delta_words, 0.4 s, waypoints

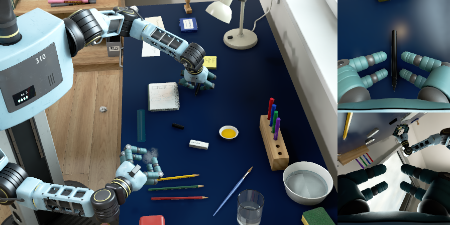R -96 1020 974, 49 9 87, -75 -47 47, 22, tips 19 -19 109, 19 19 109, -19 19 109, -19 -19 109. L 68 1142 1450, 11 90 41, 97 0 -26, 22, tips 19 19 109, 19 -19 109, -19 -19 109, -19 19 109. Camera 1150, -3 66 75, 100 4 0

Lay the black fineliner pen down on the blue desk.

Rt500500500i500500500m500500500r500500500 L down 8 open 1t500500500i500500500m500500500r500500500
